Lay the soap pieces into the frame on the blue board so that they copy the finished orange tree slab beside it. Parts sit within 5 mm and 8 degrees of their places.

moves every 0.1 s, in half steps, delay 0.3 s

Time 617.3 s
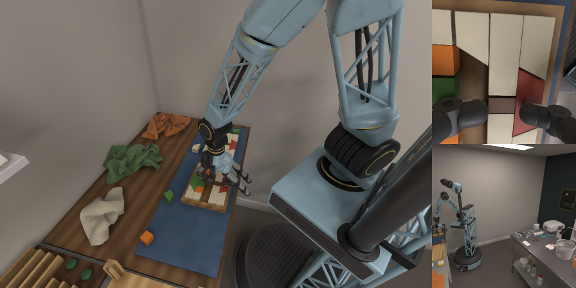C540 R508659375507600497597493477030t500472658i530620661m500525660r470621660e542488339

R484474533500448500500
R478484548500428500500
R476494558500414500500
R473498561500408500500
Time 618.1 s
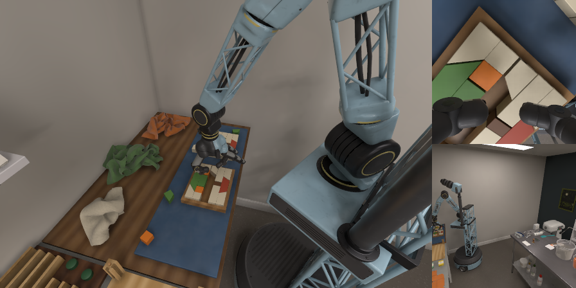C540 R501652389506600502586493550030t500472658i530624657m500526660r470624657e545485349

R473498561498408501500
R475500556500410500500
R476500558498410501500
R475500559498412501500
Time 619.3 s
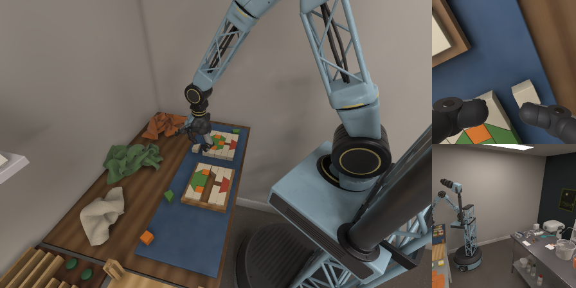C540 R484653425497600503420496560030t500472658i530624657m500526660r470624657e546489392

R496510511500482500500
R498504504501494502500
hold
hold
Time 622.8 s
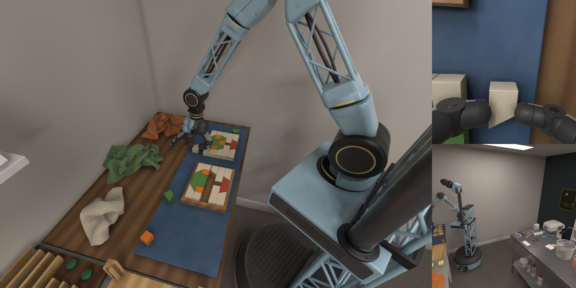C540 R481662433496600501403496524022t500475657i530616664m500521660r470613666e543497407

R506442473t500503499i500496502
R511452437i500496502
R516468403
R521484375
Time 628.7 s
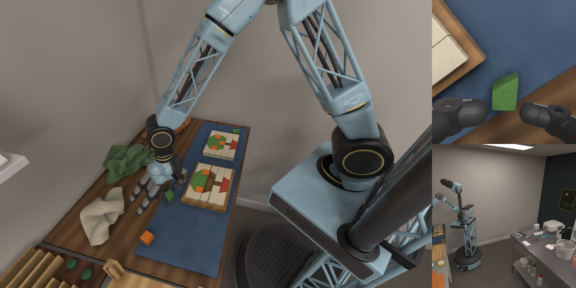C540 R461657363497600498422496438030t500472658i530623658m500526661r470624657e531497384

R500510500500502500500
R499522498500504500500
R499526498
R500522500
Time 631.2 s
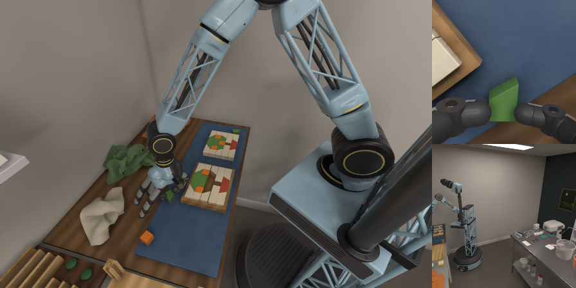C540 R461661363497600498421496439022t500475658i530617664m500520660r470613666e528499383

R578464514500554500500i500495503
R602484520500570500500i500495503r500499500
R613500520499578498500i500496503m500495498
R613510520499578498500r500499500
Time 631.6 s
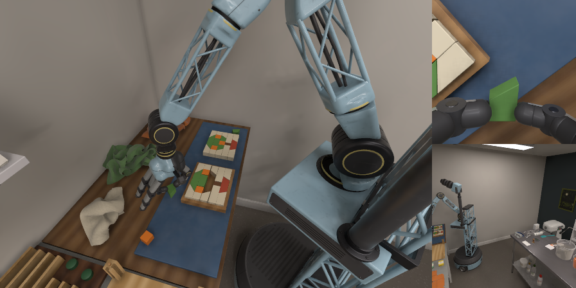C540 R465652364496600498415496448022t500476658i530612667m500520661r470608670e537492382

R602512520499572498500
R573510513502552499500
R542510508502530499500
R518506503502512499500
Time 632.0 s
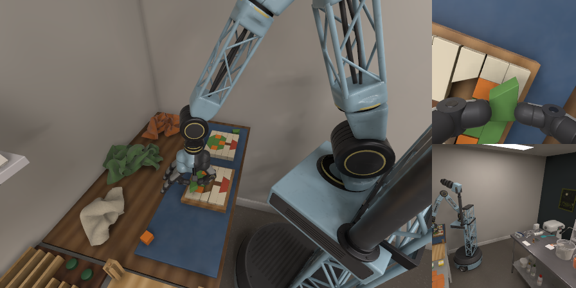C540 R487651368496600500400496499022t500475658i530606671m500520660r470606670e550483374

hold
hold
hold
R500502500
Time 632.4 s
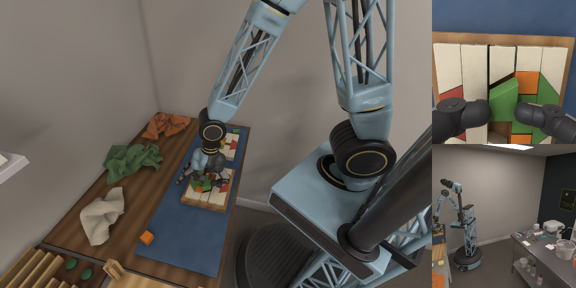C540 R498653370496600501403496525022t500475658i530606671m500520661r470605671e553481370

R502504499500498503500i500501499
R502504499
R500506500t500502500m500496498r500502499
R500512500i500502499
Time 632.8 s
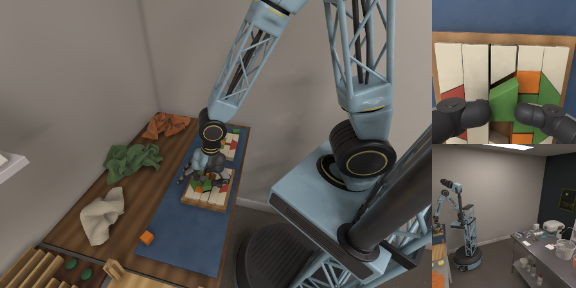C540 R498653370496600501403496525022t500475658i530606671m500520661r470605671e553481370

R500518500i500502499r500503498
R500520500t500502499i500502499
R500520500
R499514498i500501499r500502499
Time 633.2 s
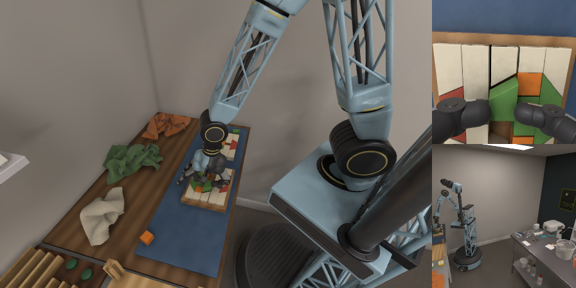C540 R498654370495600501403495524022t500475658i530607670m500520660r470606670e552481370

R500510497
R499504496i500501499
R499502496
hold
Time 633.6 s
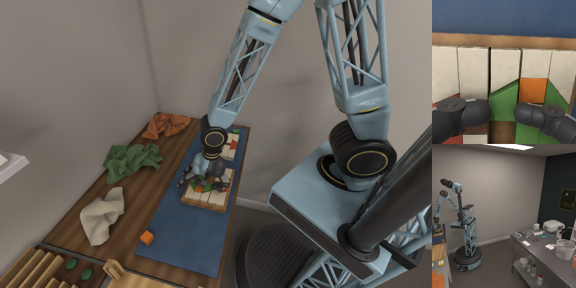C540 R498658370495600501403495524022t500475658i530609669m500520660r470609669e548483370

hold
Rm500498499
R500502500t500501500m500499500
Rt500499500m500501500
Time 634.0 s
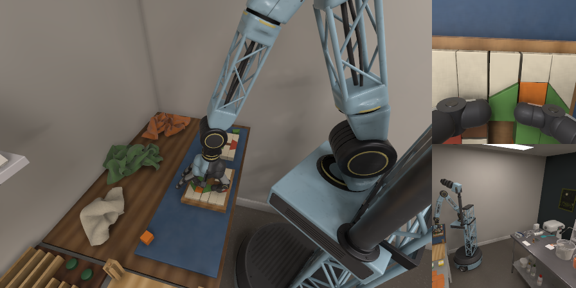C540 R498659369495600501403495524022t500475658i530610668m500520660r470610668e547484370

hold
Rt500498500m500501500
Rt500498500m500502500
Rt500495501m500504500
Rt500494501
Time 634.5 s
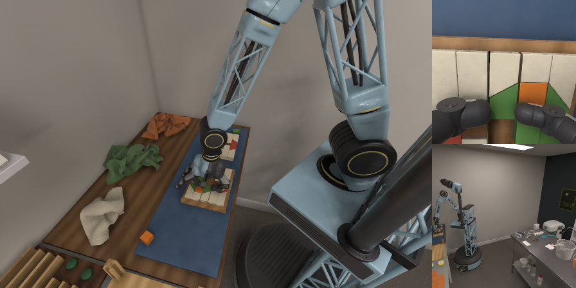C540 R498659369495600501403495524022t500475658i530610668m500521660r470610668e547484370

R502500499
R502492499t500495501
R503482503
R507472517500492500500t500499500i500504497m500501500r500504497
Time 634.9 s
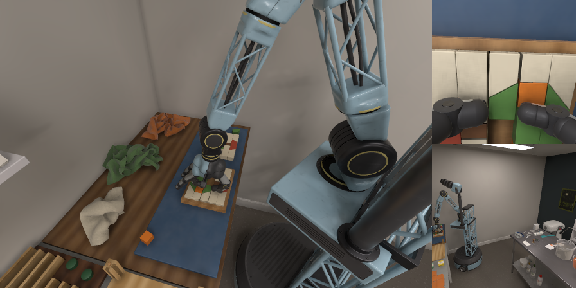C540 R498659369495600501403495524029t500472658i530610668m500524660r470610668e547484370

R513466536500480500500t500503500i500509493r500509493
R520474559500468500500i500511492r500511492e543484540
R528486574500460500500t500503500i500509493r500509493e534490539
R530494580500458500500i500506495r500506495e526494536
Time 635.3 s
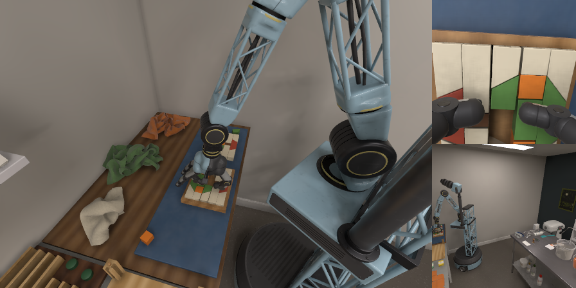C540 R499655371495600501402495521033t500469658i530612667m500525661r470612667e550482371

R531498581500456500500i500504497r500504497e522496537
R533500583502454499500i500503498e519500537
R531500584502454499500r500501499e519502537
R531498584500454500500e517502535
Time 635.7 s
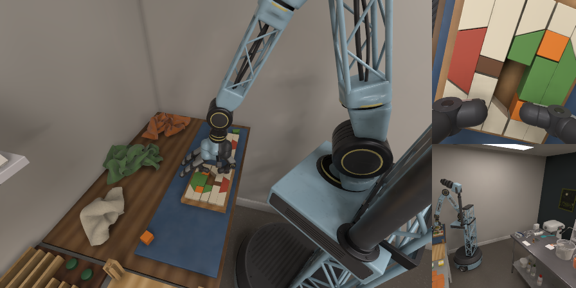C540 R504652386494600499400494493031t500472658i530622659m500526661r470622659e558480379

R531498584500454500500e515502535
R533500586502454499500e512504535
R533502586502454499500r500503497e514506538
R531500584500454500500e520508547
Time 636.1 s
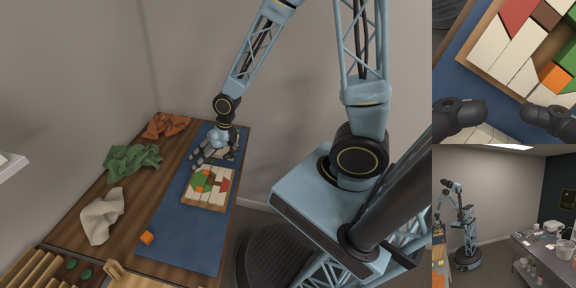C540 R510652403494600497408494461031t500472658i530625657m500526661r470621660e562480387

R531500581500454500500r500503497
R531500584502454499500
R534500590502450499500r500503497
R536500596500448500500r500503497
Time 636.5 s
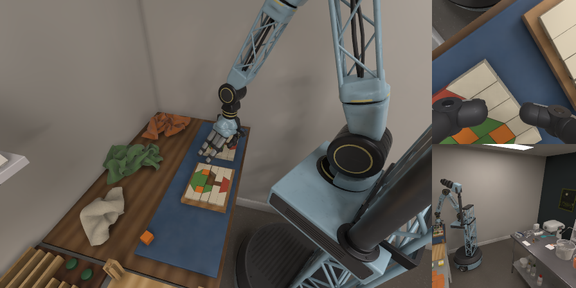C540 R516652420496600495426494433031t500472658i530625657m500526661r470620661e566481396

R540502603500444500500r500506495
R541508608500440500500r500507494
R541512610500438500500r500507493
R541518610500440500500r500503497
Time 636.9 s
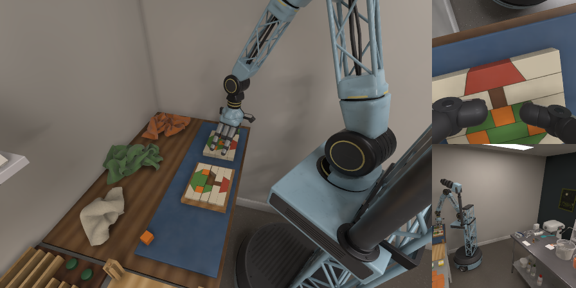C540 R523652439497600494455493411031t500472658i530625657m500526661r470618663e572483408

R533518593501450502500r500502498
R522518558503468500500r500503497
R511512528503486500500r500504496
R502504509502496499500
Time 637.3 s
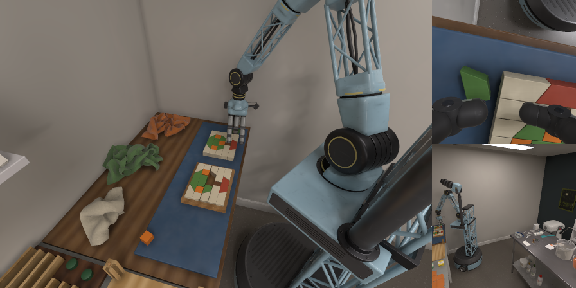C540 R531654462500600493496493400031t500472658i530625657m500526661r470622660e580489424

hold
Rr500505496
R500500497
Rr500503497
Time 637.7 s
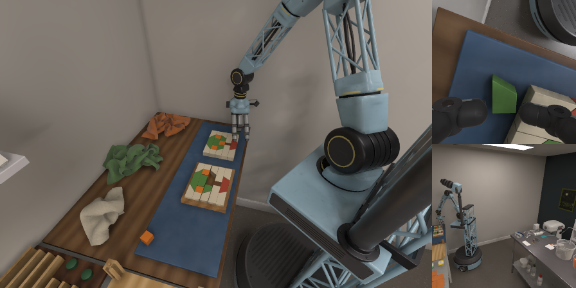C540 R533657468501600493507493400031t500472658i530625657m500526661r470622660e583493430

R500502500
R499512498500498500500r500499501
R497522497
R497526497500498500500
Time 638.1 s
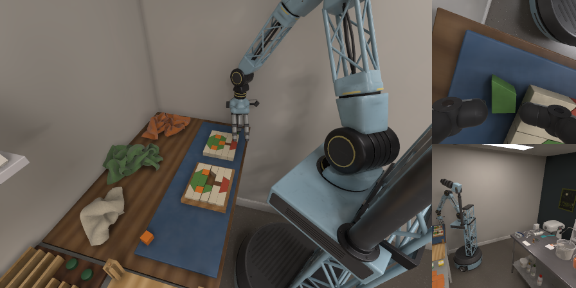C540 R533657467501600494507494400031t500472658i530625657m500526661r470625656e583493430

R496522498
R499514498
hold
hold
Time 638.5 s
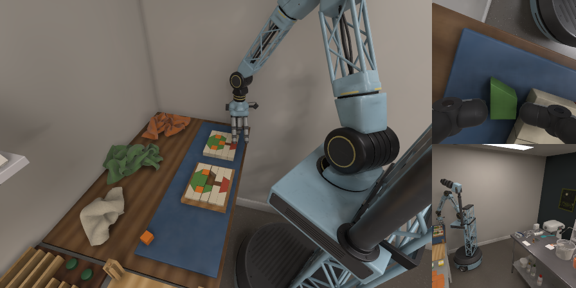C540 R533661467501600493508493401031t500472658i530625657m500526661r470625657e581495432

hold
Rt500502500m500499500
Rt500505500m500495500
hold
Rt500504500m500495500
Rt500504500m500495500
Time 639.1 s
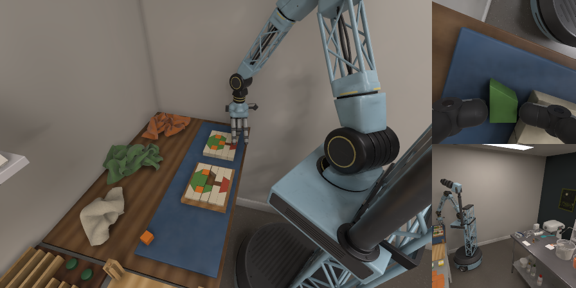C540 R533662467501600494508493401030t500472658i530625657m500525660r470624657e580496433

Rt500499499m500498499
Rt500500498i500497503m500497498r500496504
Ri500495504r500494505
Rt500502499i500494505m500496499r500494505
Ri500495504r500495504
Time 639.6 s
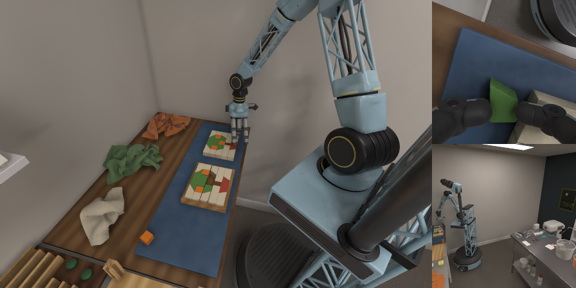C540 R533662467501600494508494401022t500476659i530625657m500521661r470624657e580496433

Ri500494505r500495504
R500498500m500496498r500495504
R500486500t500503499i500496503r500495503
R500472500i500499501
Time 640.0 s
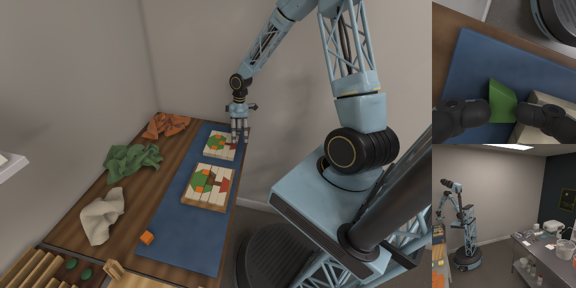C540 R533662467501600494508494401022t500475658i530619662m500520660r470618663e580496433

R499454498i500499500r500496502e513474470
R498444494500498500500i500499501m500495498r500494504e514470461
R488452471500486500500
R477468440500474500500i500497502
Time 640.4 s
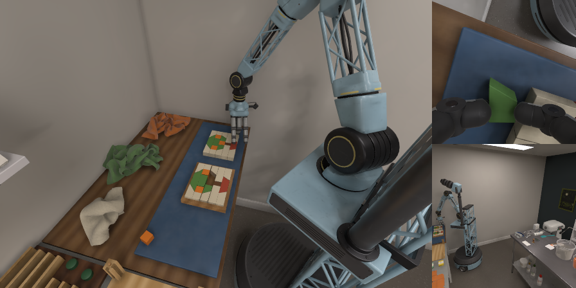C540 R533659467501600494508494401022t500475658i530614666m500520660r470612667e581494431

R461484404500458500500i500500499
R449494375500446500500
R444500357499440498500i500498501r500499500
R445500355497438500500i500493504
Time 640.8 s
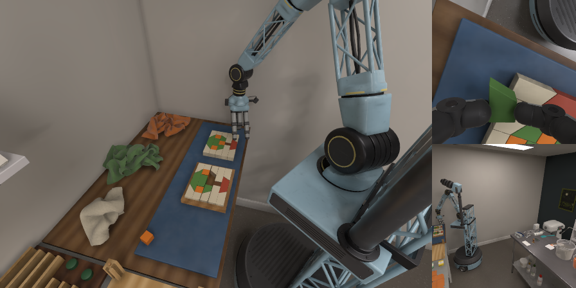C540 R530650461501600494517494402022t500475658i530612667m500520660r470606670e583488423

R445500355497438500500
R446500353498438501500
R443502353498438501500e450496458
R443506356497438500500e443502462
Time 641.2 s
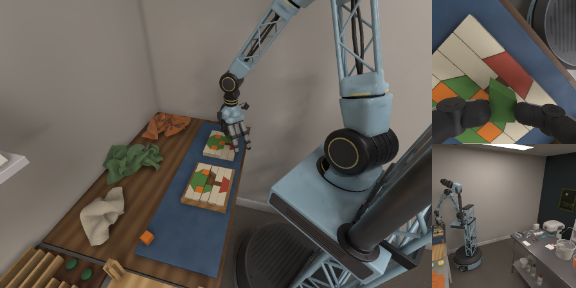C540 R520649434504600495555494417022t500475658i530609668m500520660r470605671e578485414

R447510363499442498500e441510472
R453514379500448500500e443514481
R467512414498464501500e457512487
R482510452497480500500
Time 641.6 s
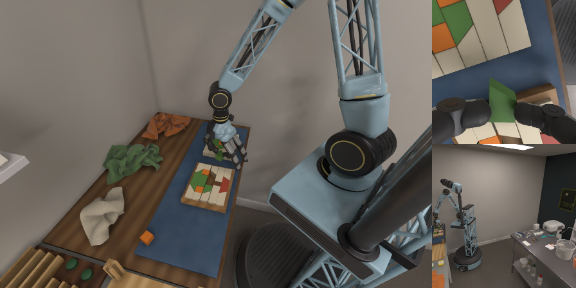C540 R509650404506600497586494449022t500475658i530605671m500520660r470605671e568484405

R493506483497492500500
R499502496498498501500
hold
hold
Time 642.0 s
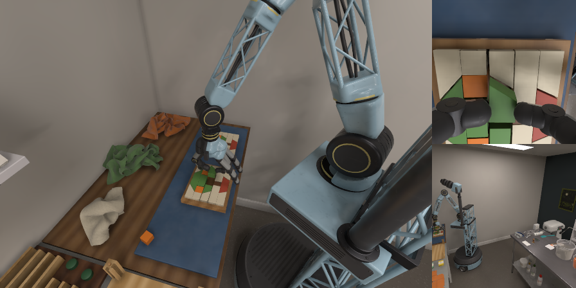C540 R502652385507600499596493474022t500475658i530605671m500520660r470605671e558486402

R501500504500498503500
R502502509
R502504506500498503500i500501500r500501499
R500506503t500502500i500502499m500496498r500502499
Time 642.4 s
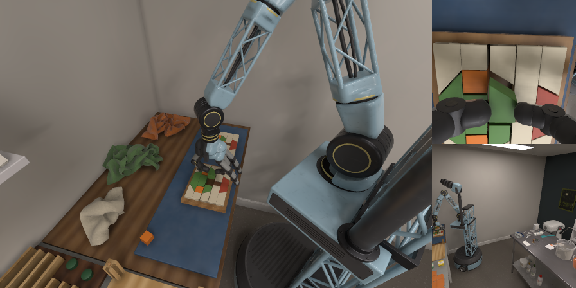C540 R502653384507600499597493475022t500475658i530605671m500520660r470605671e558486402

R500512500i500502499r500503499
R502518499i500502499r500503499
R502522499i500502499
R500520500
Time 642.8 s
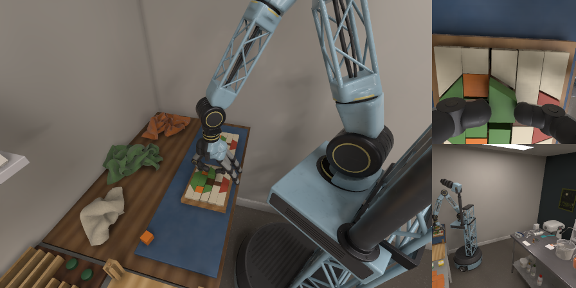C540 R502653386505600499597495477022t500475658i530606670m500520660r470606670e558487402

R501514502i500501499r500501499
R501508502
R501504504
Rt500503498
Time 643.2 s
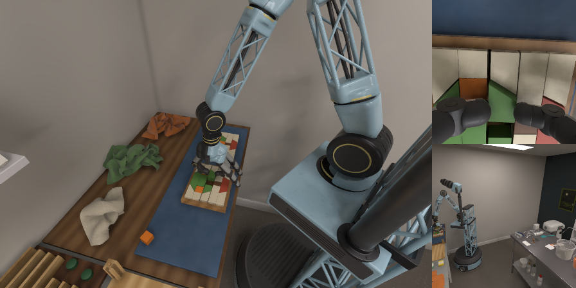C540 R503657385505600499597495476022t500475659i530609669m500520660r470609669e554489403

hold
hold
Rt500502499m500497499
R501502502t500501500m500499500
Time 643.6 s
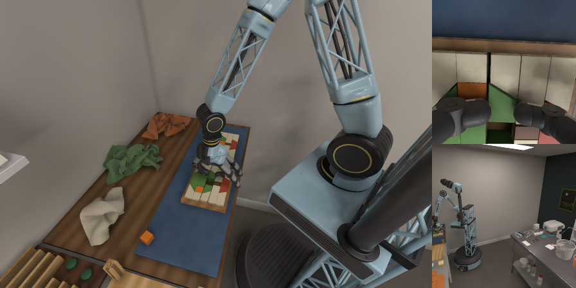C540 R503659386505600499597495476022t500475659i530609668m500520660r470609668e554489404

Rt500499500m500501500
hold
R500500500502500499500t500498500m500501500
Rt500498500m500502500
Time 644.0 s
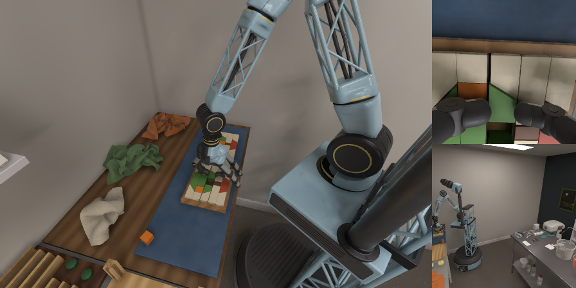C540 R503659386505600499597495476022t500475658i530609668m500520660r470610668e554489404

Rt500495501m500504500
Rt500495501
Rt500495501
R500494500t500496501
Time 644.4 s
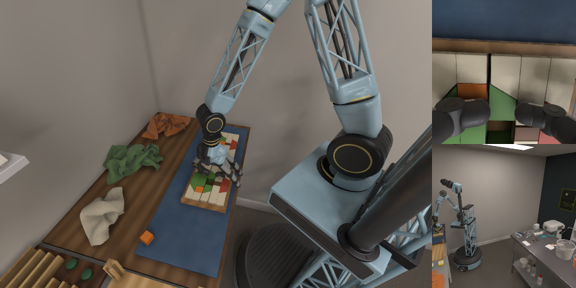C540 R503659386505600500597495477024t500474658i530609668m500521660r470610668e553489403

R499484498t500496500
R489472488500502500500t500499500i500504498m500501500r500503498
R476466470500504500500t500503500i500509494r500509494
R449472438500508500500t500504500i500511492r500511492
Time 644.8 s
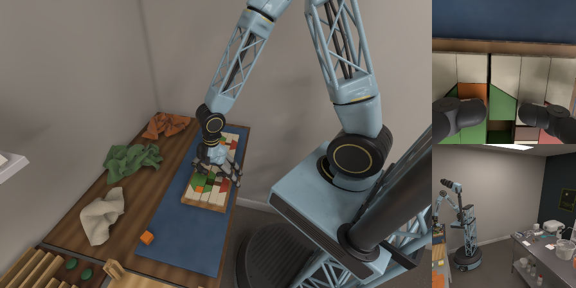C540 R503658386505600500597495476032t500470659i530609668m500524660r470610668e554489403

R424484413500512500500i500509493r500510492
R407496393498516501500t500502499i500507494r500507494
R403500386498516501500
R403500383498516501500
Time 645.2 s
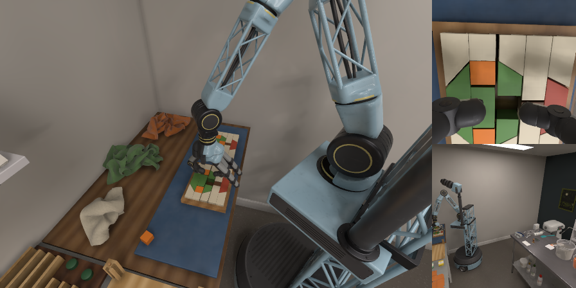C540 R498652380505600500596495473032t500470659i530617663m500525660r470617663e554487400

R400500383501516502500e423534440
R401506384501516502500i500501499r500501499e423538437
R404510384500516503500e423544437
R409516393498514501500e427548441
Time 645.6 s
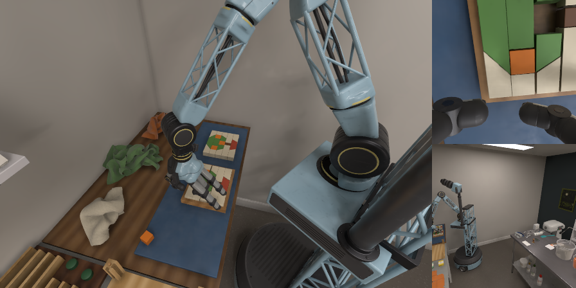C540 R478652357505600499593495463030t500472658i530624658m500525660r470624658e539493391

R416520404500512503500e434548443
R439518431500510503500
R467514460
R488508486
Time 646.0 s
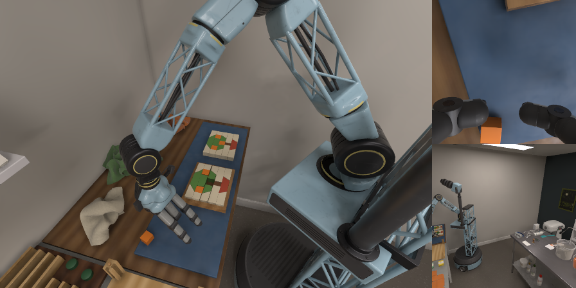C540 R459653333505600499588495452030t500473658i530625657m500525660r470624657e523502378

hold
hold
R501498502
hold
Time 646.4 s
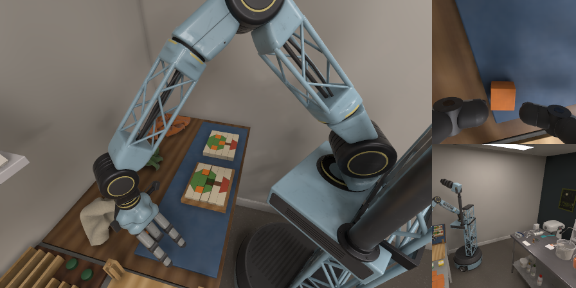C540 R450657323504600499586496448030t500473658i530625657m500525660r470625657e516508372

hold
R500512500
R500524500
R499528498
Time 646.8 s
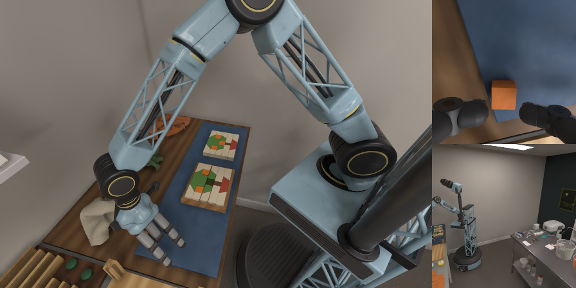C540 R450657323504600498586496449030t500473658i530625657m500525660r470625657e516508372

R499520498
R500510500
hold
hold
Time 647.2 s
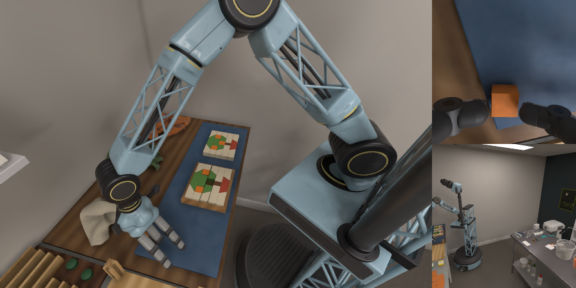C540 R450661323504600498586496449030t500473658i530625657m500525660r470625657e514510371

hold
Rt500503500m500496500
Rt500505500m500495500
Rm500495500
Rt500504500m500494500
Rt500499500m500498499
